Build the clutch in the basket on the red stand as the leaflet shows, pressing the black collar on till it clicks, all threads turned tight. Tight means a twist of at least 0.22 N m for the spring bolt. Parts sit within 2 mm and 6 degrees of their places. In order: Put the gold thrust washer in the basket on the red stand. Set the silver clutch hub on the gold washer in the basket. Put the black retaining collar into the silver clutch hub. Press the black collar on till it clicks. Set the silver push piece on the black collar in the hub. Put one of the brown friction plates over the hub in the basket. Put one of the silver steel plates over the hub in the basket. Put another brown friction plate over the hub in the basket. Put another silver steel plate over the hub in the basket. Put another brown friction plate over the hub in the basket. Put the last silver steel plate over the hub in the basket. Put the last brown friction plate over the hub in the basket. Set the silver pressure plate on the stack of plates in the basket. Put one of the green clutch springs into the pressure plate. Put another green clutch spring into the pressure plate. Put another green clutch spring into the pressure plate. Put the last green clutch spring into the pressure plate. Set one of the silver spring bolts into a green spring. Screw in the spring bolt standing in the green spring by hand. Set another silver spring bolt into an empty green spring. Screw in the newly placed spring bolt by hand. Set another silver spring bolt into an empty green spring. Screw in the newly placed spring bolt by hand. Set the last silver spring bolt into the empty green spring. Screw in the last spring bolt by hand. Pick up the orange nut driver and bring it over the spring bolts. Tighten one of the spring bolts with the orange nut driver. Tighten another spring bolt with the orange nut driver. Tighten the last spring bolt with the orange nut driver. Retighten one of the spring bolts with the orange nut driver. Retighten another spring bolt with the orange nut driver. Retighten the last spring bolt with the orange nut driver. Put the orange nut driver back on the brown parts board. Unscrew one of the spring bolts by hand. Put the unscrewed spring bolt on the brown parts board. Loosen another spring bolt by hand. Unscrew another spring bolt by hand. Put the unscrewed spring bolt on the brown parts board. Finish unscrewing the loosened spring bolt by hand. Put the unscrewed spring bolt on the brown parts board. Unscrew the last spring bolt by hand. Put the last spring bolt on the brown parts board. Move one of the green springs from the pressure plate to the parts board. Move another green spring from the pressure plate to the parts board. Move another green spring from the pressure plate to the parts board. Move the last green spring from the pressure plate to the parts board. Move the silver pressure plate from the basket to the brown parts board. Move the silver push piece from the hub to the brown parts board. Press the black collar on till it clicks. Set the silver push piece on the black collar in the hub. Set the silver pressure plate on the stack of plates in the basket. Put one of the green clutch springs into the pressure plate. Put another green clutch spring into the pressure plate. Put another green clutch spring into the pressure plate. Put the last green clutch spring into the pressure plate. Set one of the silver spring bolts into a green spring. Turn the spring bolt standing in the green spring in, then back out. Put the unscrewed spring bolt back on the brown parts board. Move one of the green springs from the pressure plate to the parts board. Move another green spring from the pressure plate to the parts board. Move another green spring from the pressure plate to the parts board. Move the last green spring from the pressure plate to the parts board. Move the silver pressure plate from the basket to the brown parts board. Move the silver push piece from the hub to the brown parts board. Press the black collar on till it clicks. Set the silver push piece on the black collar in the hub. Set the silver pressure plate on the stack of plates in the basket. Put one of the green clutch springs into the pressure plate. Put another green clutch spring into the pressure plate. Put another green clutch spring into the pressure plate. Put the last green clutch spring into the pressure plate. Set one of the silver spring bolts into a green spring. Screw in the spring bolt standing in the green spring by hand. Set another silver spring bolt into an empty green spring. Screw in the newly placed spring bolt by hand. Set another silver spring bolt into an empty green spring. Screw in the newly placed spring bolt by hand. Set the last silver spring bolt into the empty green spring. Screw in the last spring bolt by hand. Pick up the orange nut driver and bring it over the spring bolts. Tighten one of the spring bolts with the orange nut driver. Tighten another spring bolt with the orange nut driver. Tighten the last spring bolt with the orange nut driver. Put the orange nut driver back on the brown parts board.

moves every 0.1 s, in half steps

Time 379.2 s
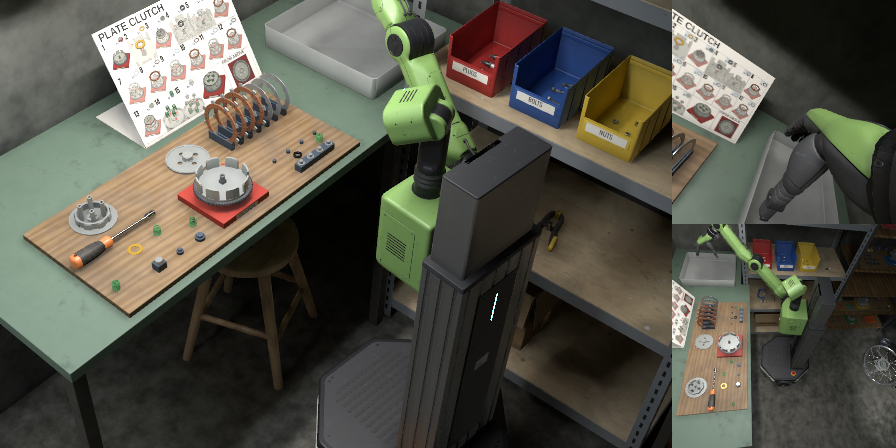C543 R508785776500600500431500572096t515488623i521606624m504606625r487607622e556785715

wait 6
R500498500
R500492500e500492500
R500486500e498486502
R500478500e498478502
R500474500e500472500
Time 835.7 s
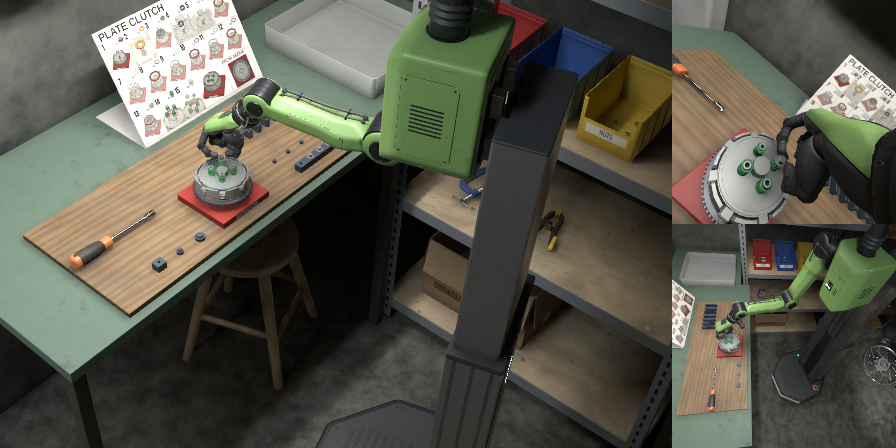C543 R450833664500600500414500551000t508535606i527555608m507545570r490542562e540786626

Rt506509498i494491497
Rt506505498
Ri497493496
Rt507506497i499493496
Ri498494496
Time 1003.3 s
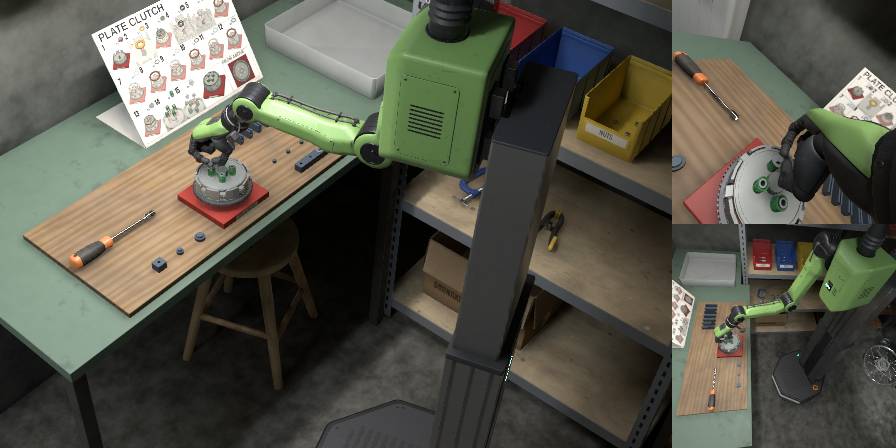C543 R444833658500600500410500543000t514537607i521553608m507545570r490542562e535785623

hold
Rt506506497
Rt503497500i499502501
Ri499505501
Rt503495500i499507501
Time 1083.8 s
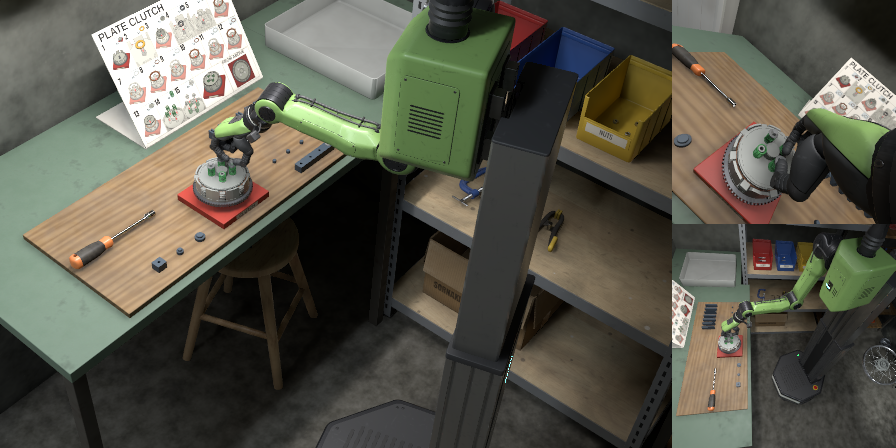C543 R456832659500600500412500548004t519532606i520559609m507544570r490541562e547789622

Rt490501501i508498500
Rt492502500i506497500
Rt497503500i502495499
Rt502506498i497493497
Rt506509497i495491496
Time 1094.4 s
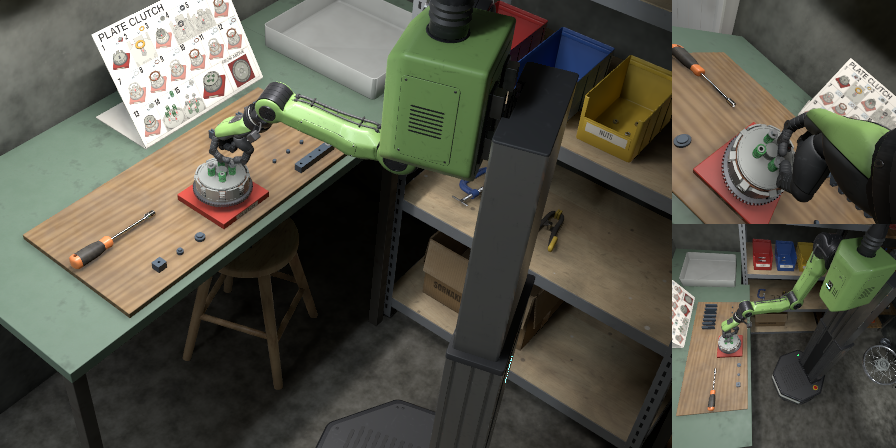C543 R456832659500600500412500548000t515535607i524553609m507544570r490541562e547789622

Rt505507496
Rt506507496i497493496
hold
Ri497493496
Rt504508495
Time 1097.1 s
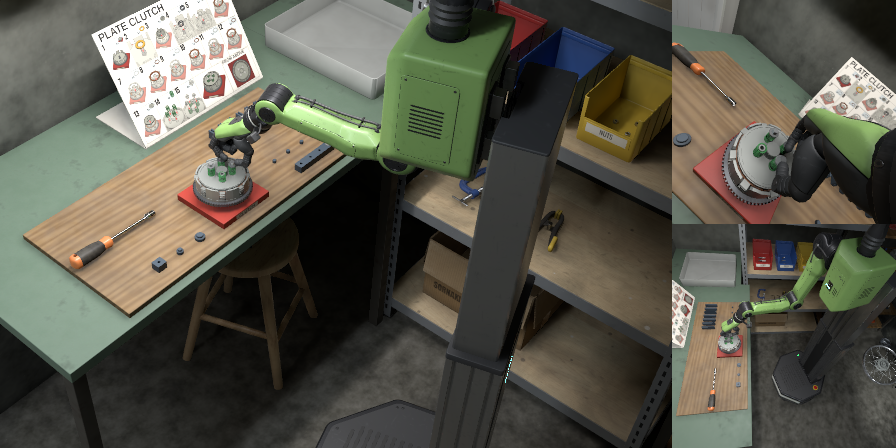C543 R456833659500600500412500548008t518530606i518564607m507543574r490540566e547789622

hold
R500502500
hold
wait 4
R500498498
R500496498
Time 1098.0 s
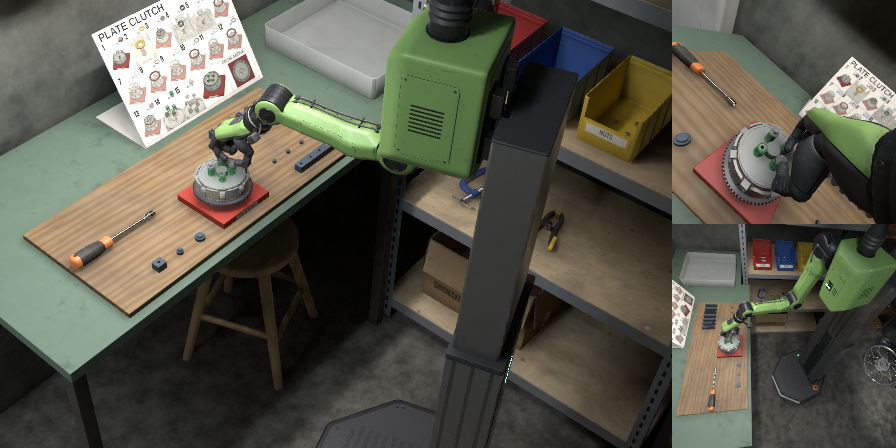C543 R456833659500600500412500548008t518530606i518564607m507543574r490540566e547789622

R500496500
R500496500
R500496500
hold
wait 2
Rt500505500i501495500
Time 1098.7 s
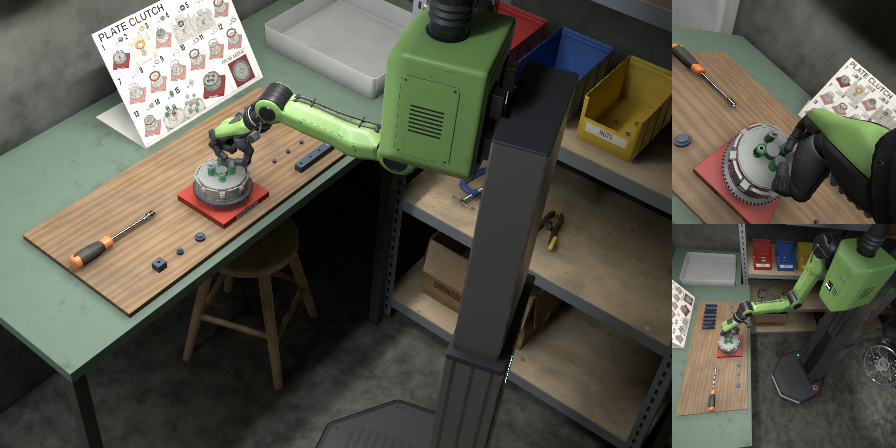C543 R456832659500600500412500548008t518530606i518564607m507543574r490540566e547789622

hold
hold
Ri500495500
Rt500497500
Ri500495500
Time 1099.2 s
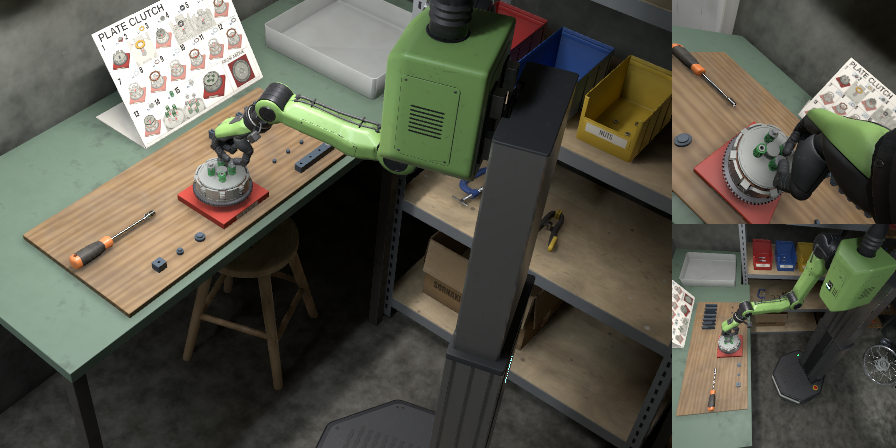C543 R456832659500600500412500548001t518534606i519556608m507543574r490540566e547789622

Ri501495500
Rt500499500i500497500
Rt500503499i500499498m500500499r500500499
Rt500506498i500497497m500500497r500500497
Rt500507497i501495496
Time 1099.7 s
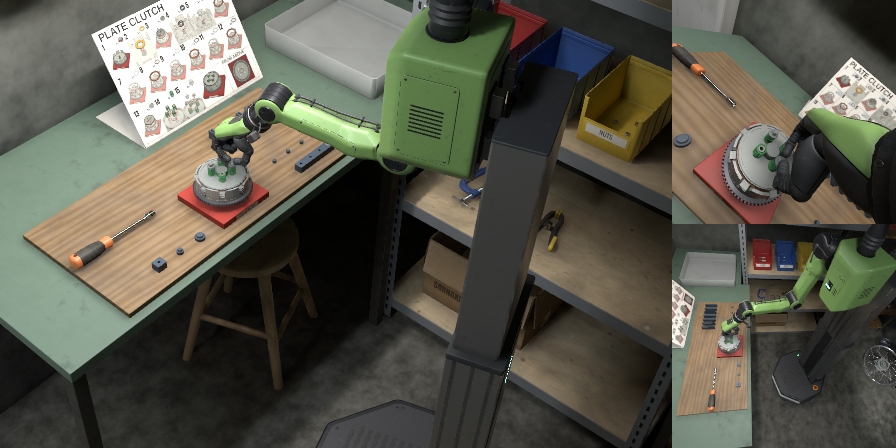C543 R456832659500600500412500548000t518533606i519554608m507543573r490540565e547789622

Rm500500497r500500497
Rt501507497i502492496m500500497r500500497
Rm500500497
Rm500500497r500500497
R500500500m500500497
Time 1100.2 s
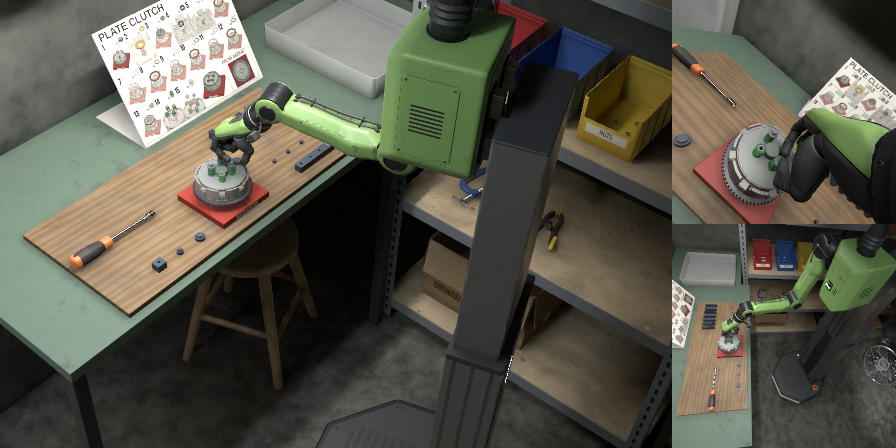C543 R456832659500600500412500548000t518534606i520554608m507543568r490540560e547789622

Ri500493496m500500497r500501497
hold
Rm500500497r500501498
hold
Rm500501498r500501498
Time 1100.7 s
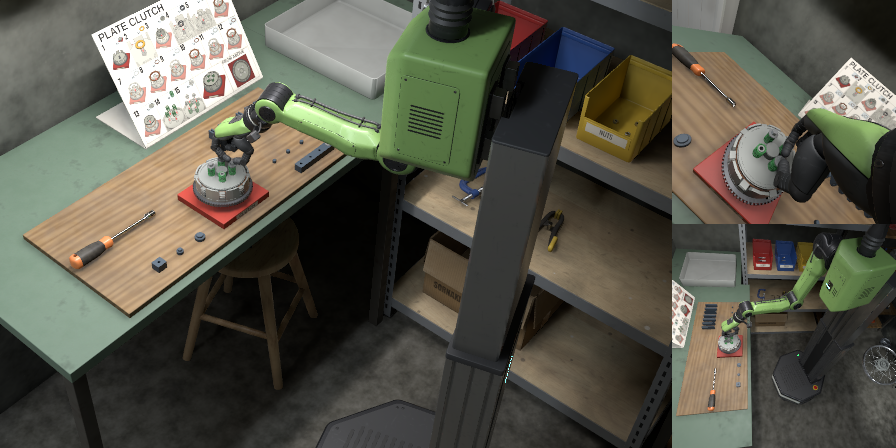C543 R456832659500600500412500548000t518534606i520554608m507543564r490542557e547789622

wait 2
Rt500503498i500496498
Rt501500500i500499500m500499500r500500501
Rt500498500i500502500
Rt500497501i500503500
Rt500495500i500505500
Ri499508500m500500505r500498504
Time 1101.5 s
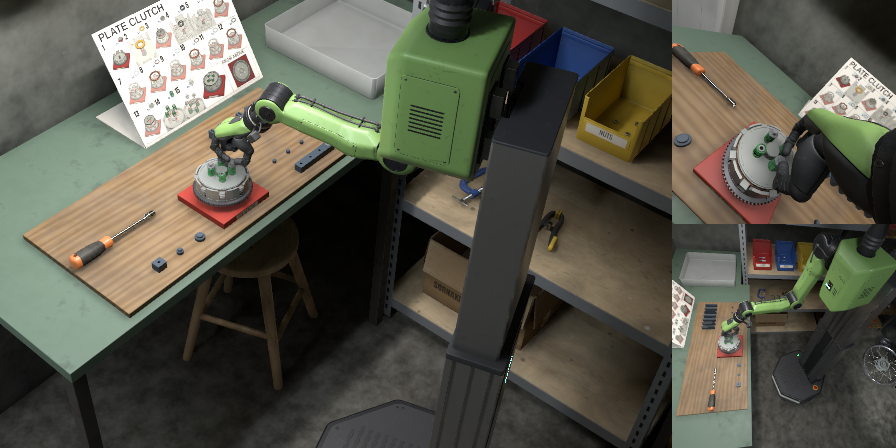C543 R456832659500600500412500548004t518531607i519557608m507543563r490543557e547789622

Rt500499499m500500506r500498506
Rt500501500m500500506r500498506
Ri499501499m499500506r500500505
R500502500m499500505r500500504
R500504500
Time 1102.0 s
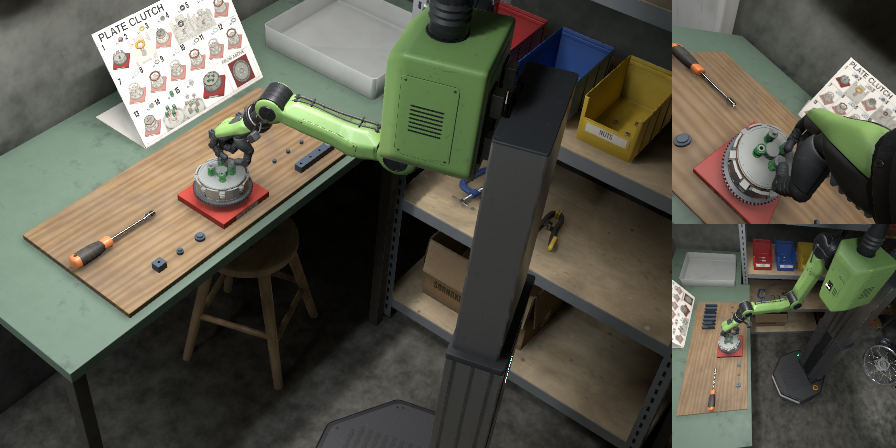C543 R456832659500600500412500548008t518530607i518564608m506543572r490540565e547789622

R500504498
hold
R500502498
hold
hold
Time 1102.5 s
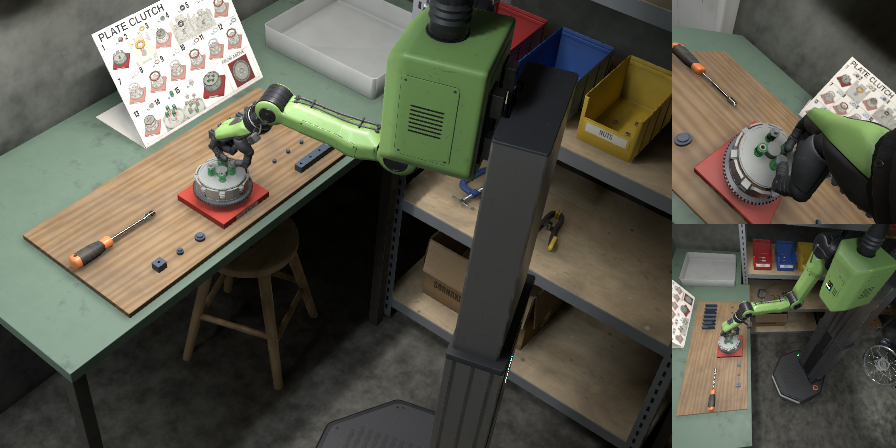C543 R456833659500600500412500548008t518530607i518564608m506543573r490540566e547789622

hold
Rt500505500i500495500
hold
hold
Rt500498500i501495500
Rt500497499i501495500
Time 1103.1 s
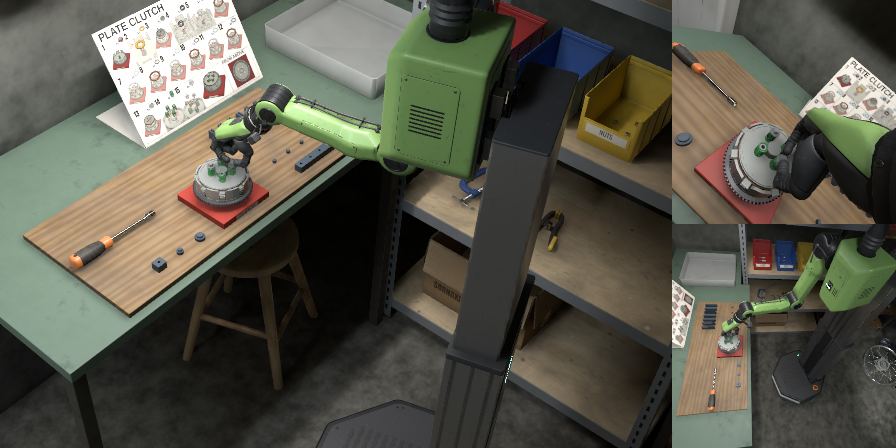C543 R457833658500600500412500548002t518533607i519558608m506543573r490540566e547789622

Ri501495500
Rt500498500i500495500
Rt500501500i500499499
R502500500t500503499i500498498m500500499r500500499
Rt501506498i501496497m500500497r500500497
Rt501505498i501495497
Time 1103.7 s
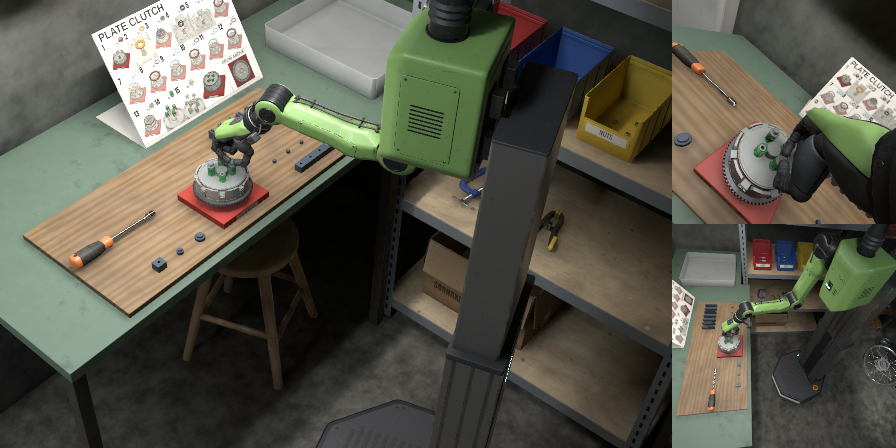C543 R456833659500600500412500548000t518534606i519555608m506543572r490540565e547789622

Rt500506498i501494497m500500497r500500497
Ri501493497m500500497r500500497
Rm500500497
Rm500500497r500500497
Rm500500497
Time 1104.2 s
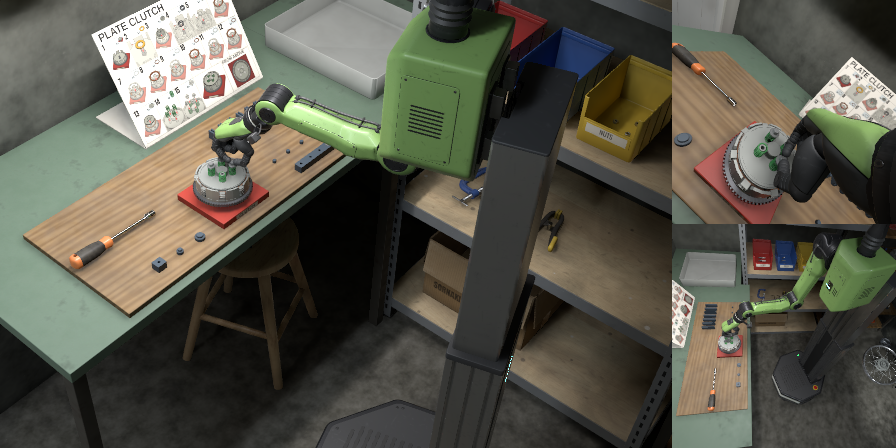C543 R456833659500600500412500548000t517534606i519555608m506543568r490540560e547789622

Rm500500497r500501497
hold
Rm500501498r500501498
hold
hold
Rm500501499r500501499
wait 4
Rt501504498i501498498m500500501r500500501
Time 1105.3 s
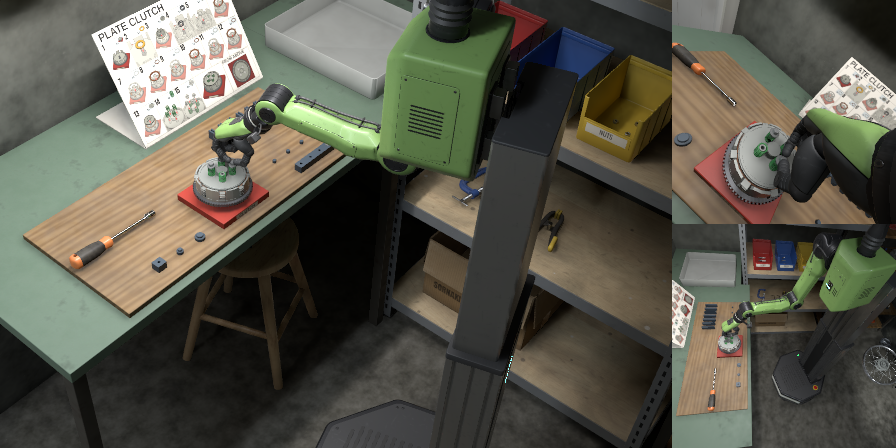C543 R456833659500600500412500548001t517534606i519555608m506545563r490543556e547789622

Rt500498500i500504500m500500502r500499502
Rt499498500i501505500m500500503r500499503
Rt496498500i503503500m500500503
Rt493500500i507500500r500500502
Rt492501500i508497500m500500502
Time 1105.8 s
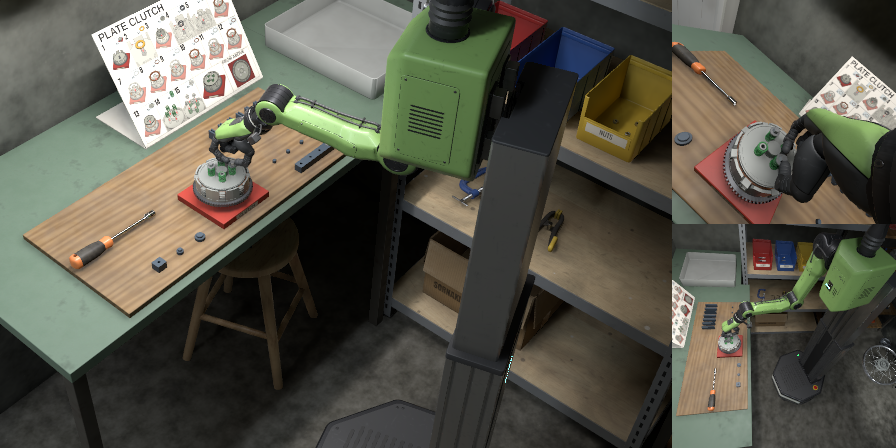C543 R457833659500600500412500548004t514533606i522559608m506545567r490542559e547789622

Rt494502500i505496500r500500502
Rt499504499i500494499m500500502
Rt504507499i496492498
Rt506509498i494491497
Rt506506499
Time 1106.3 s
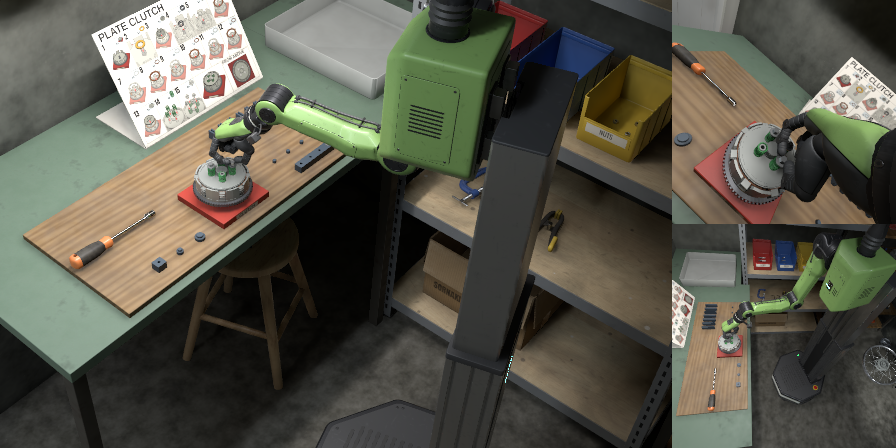C543 R457833659500600500412500548000t510537606i525553609m506545569r490542561e547789622

Rr500500501
Rt507506497i498493496
Ri498493495m500500501
Rt506507496
hold
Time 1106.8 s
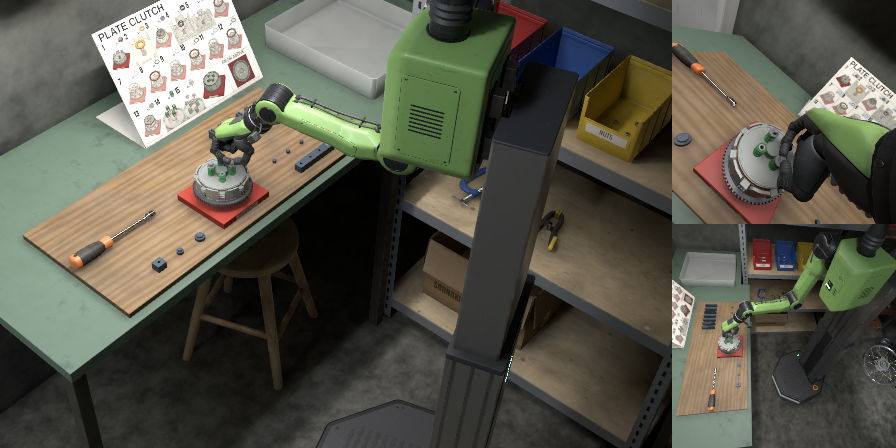C543 R457832659500600500412500548000t515536607i522554610m506545570r490542562e547789622

Rt505507495i498493495
hold
Rt505507496
Rt502499499i500501499
Rt502498499i500504499
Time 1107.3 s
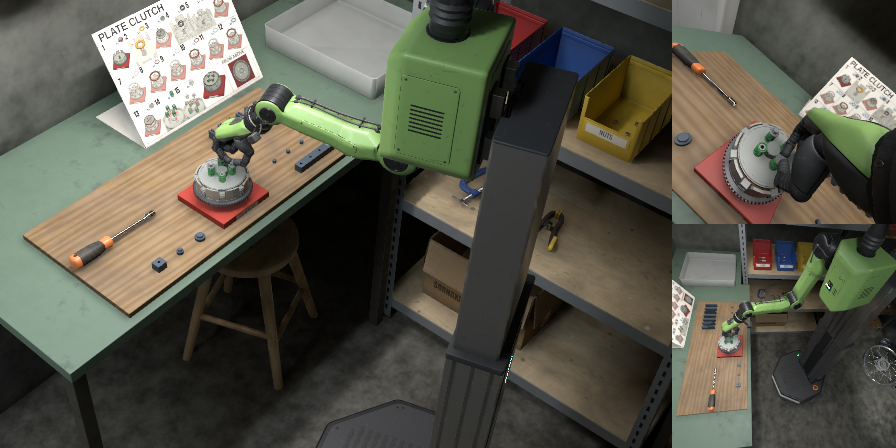C543 R457833659500600500412500548000t518535606i519555609m506545570r490542562e547789622

Rt501497500i500505500
Rt498498500i502503500
Rt493500500i505500500
Rt490501500i508497500
Rt491502500i507497500
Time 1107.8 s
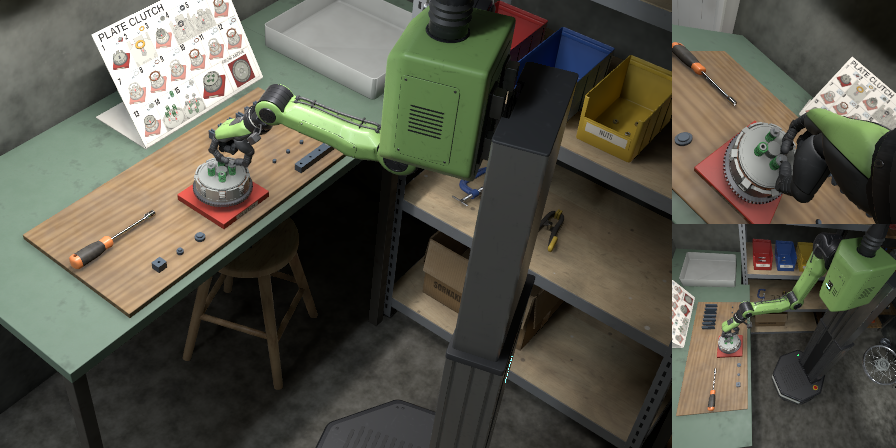C543 R457833659500600500412500548003t512533606i524558608m506545570r490542562e547789622

Rt497503500i503496499
Rt502506499i497493498
Rt506509498i495491497
Rt507506498
Ri496494497
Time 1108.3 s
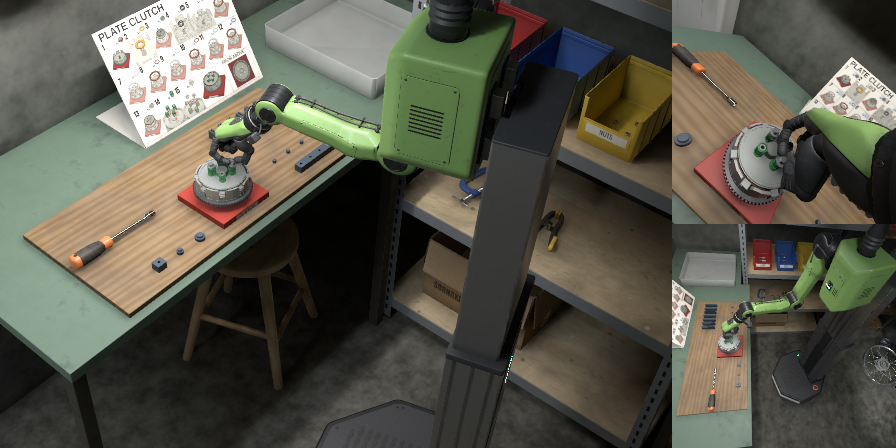C543 R456832659500600500412500548000t510537606i526553609m506545570r490542562e547789622

Ri496494496
Rt506506497
Rt506507497
Rt506507496i497494495
Rt506507496
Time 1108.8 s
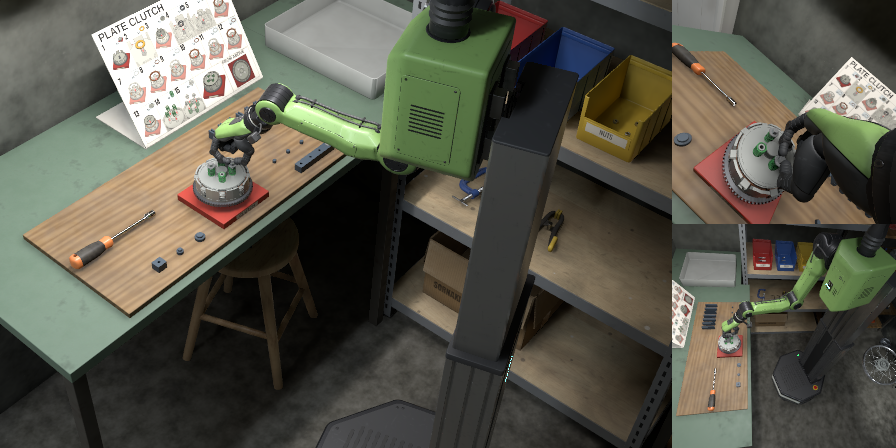C543 R457832659500600500412500548000t515535607i523554609m506545570r490542562e547789622

Ri497493496
Rt505507496i498493496
Rt502499500i498500500
Rt502499499i499503499
Rt501498499i499505499
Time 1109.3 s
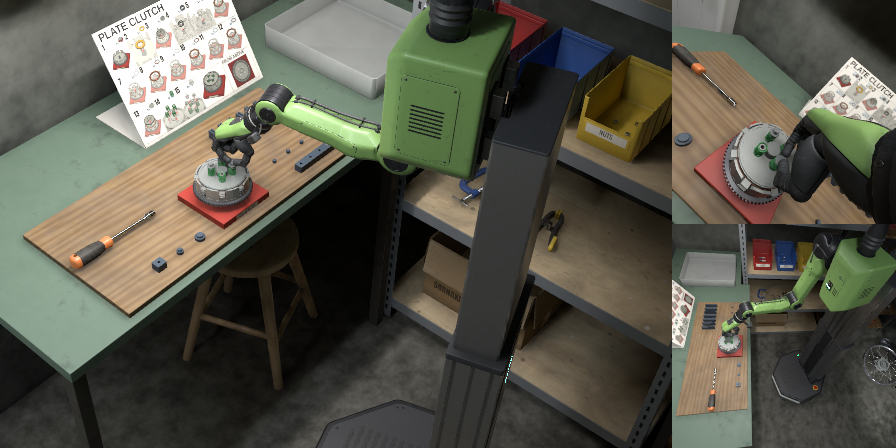C543 R457833659500600500412500548001t518534606i519555609m506545570r490542562e547789622

Rt499498500i500504500
Rt495499500i504502500
Rt492500500i508499500
Rt491502500i508497500
Rt494503500i504496500
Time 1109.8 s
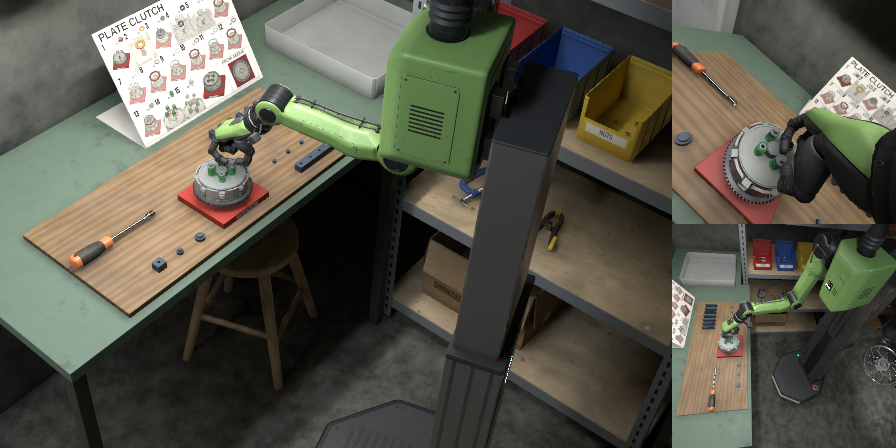C543 R457833659500600500412500548003t511533606i526558608m506545570r490542562e547789622

Rt500505500i500494499
Rt505508498i496491497
Rt506509497i495491496
Rt506505498i496493497
hold
